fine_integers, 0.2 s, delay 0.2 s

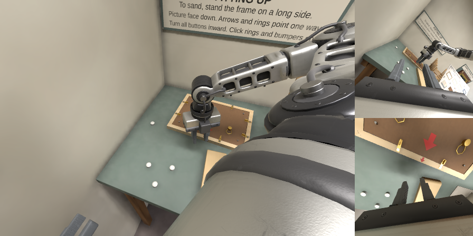R 271 -371 70, -8 -1 -100, -58 -81 5, 32. L 283 18 151, 36 -93 0, -78 -30 55, 49. Base. Head -47 46. Camera 95 -59 537, 47 -51 -72, -73 -68 0
27083,-37108,7041,29626,-9479,-1147,3193,28314,1827,15127,15916,-5152,10470,4862,0,0,0,-8254,8012

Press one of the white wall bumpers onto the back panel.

29928,-26255,5153,31067,-5253,-1328,3193,28315,1833,15119,15912,-5153,10467,4862,3,-1,-1,-8251,8012
